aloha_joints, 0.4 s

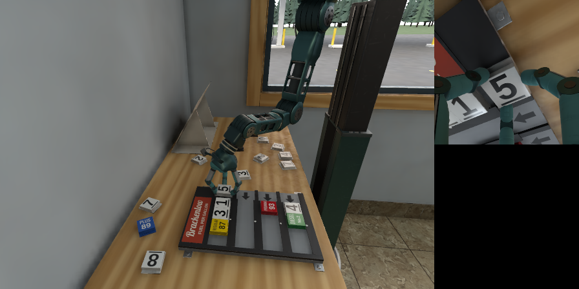R joints -48 8 92 -12 -61 -160, 371 298 35, 1 2 -100, -86 -52 -2, 50, tips 0 -33 152, 25 14 151, -32 19 152. Torso joints 812. Base. Camera 300 976 573, 12 -88 -47, -99 -13 -1
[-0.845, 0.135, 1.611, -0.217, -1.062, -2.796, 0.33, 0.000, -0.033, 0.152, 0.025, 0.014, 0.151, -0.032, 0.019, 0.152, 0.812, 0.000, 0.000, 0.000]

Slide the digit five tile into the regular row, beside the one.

[-0.853, 0.128, 1.608, -0.221, -1.062, -2.786, 0.24, 0.000, -0.021, 0.148, 0.016, 0.011, 0.149, -0.016, 0.008, 0.146, 0.812, 0.000, 0.000, 0.000]
